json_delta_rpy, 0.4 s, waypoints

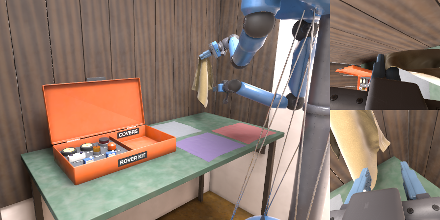R 535 -153 247, 84 -48 -24, -49 -87 0, 56. L 667 -118 454, 69 55 -47, -12 -54 -83, 6. Base. Camera -450 1118 492, 75 -62 -24, -63 -77 1

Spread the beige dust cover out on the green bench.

{"right": {"position": {"x": 26.8, "y": -14.2, "z": 1.8}, "rotation": {"roll": -1.1, "pitch": -1.7, "yaw": -3.3}, "grip": 0.41}, "left": {"position": {"x": 0.0, "y": 0.0, "z": -0.1}, "grip": 0.00}, "base": {"forward": 0.0, "left": 0.1, "turn_left": 0.0}}
